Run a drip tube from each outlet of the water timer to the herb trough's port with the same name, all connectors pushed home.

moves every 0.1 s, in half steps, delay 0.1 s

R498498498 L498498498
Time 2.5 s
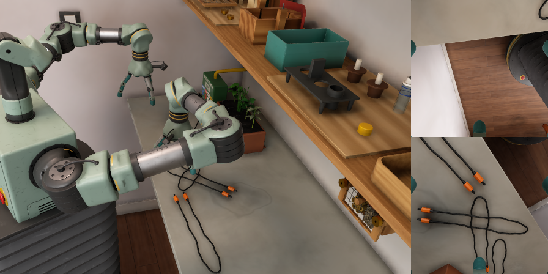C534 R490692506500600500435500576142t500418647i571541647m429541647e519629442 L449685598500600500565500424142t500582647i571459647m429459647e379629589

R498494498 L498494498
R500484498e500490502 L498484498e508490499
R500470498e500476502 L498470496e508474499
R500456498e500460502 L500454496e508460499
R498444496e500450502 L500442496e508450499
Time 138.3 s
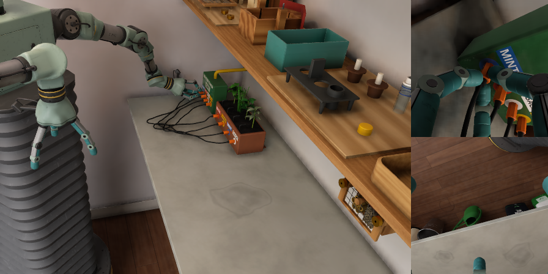C534 R417653457499600500552500586142t500418647i571541647m429541647e372589402 L506730691587541526540409511008t500520647i508500642m492500642e436646643

hold
Lt500501500i501494501m499494501
Lt500511500i523482505m478482505
Lt500513499i527479504m475480504
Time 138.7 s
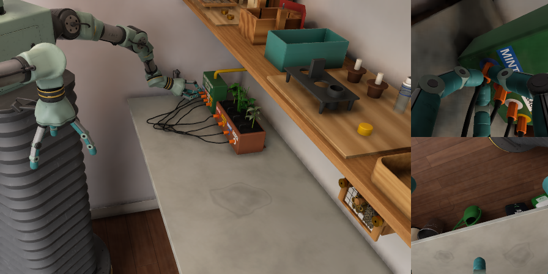C534 R417652457500600500552500586142t500418647i571541647m429541647e372589402 L506730691587541526539409511009t500521647i508500642m491499643e436646643

Lt500509500i519486503m475482502
Lt500502500i504497500m484489499
Lt500498500i497502500m491494499
Li496503500m497499500
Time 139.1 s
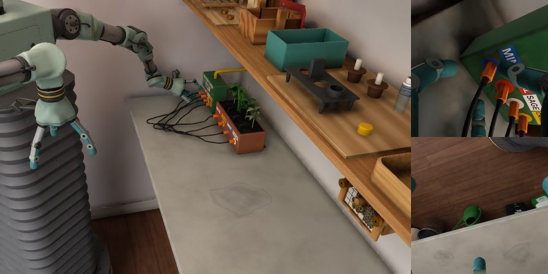C534 R417652457500600500552500586142t500418647i571541647m429541647e372589402 L506730691587541526540409511056t500532647i530482647m466478646e435646643

Lm501502501
Lm504504501
Lm506505500
Lm507505500
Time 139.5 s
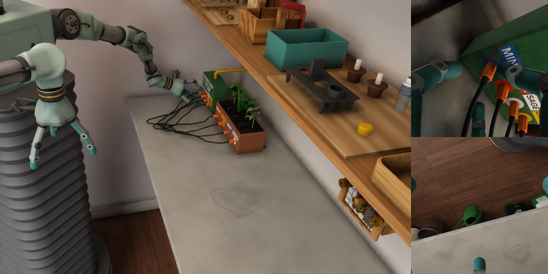C534 R417652457500600500552500586142t500418647i571541647m429541647e372589402 L506730691587541526540409511053t500530646i526484647m464478647e435646643

Lm507505500
Lm506505500
Lm505504500
Lm504503500
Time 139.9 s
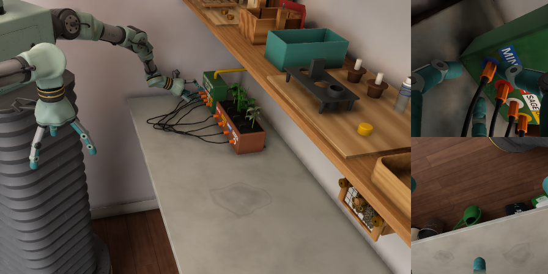C534 R417652457500600500552500586142t500418647i571541647m429541647e372589402 L506730691587541526540409511046t500530646i526485647m472483647e435646643

hold
L496494498
L490482495m501501499
L485464493m500500499
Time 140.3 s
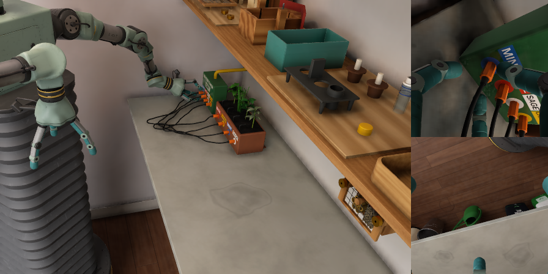C534 R417652457500600500552500586142t500418647i571541647m429541647e372589402 L506730691587541526540409511043t500530646i526485647m475486647e435646643

L473440486m499499500
L466420475m498499500
L459406458498500502500m497500501
L458402446498500504500
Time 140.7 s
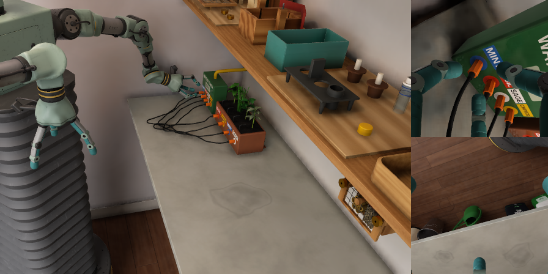C534 R417652457500600500552500586142t500418647i571541647m429541647e372589402 L502722689587541526540409511043t500530646i526485647m476485646e436633648

L463406439498500506500
L467416441
L472430448498502504500m500499500
L477444458
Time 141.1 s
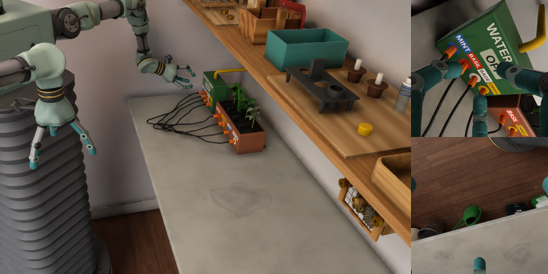C534 R417652457500600500552500586142t500418647i571541647m429541647e372589402 L495706679586544527542410512044t500530646i526485647m474485647e433611653

L486464475498502502500
hold
hold
L496498500
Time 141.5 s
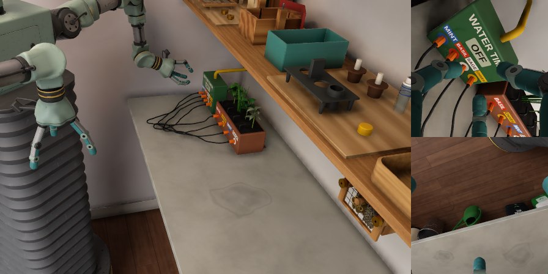C534 R417652457500600500552500586142t500418647i571541647m429541647e372589402 L493699674585545525544411512045t500530646i526485647m474485647e430603654

hold
hold
hold
hold
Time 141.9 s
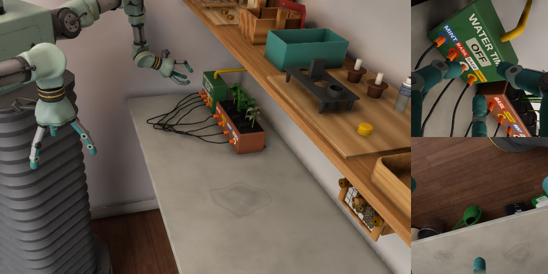C534 R417652457500600500552500586142t500418647i571541647m429541647e372589402 L493699674586545525544411513045t500530646i526485647m474485647e430603654

hold
hold
hold
hold
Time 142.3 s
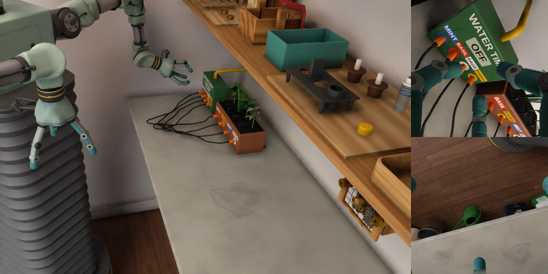C534 R417652457500600500552500586142t500418647i571541647m429541647e372589402 L493699674586545525544411513045t500530646i526485647m474485647e430603654

done
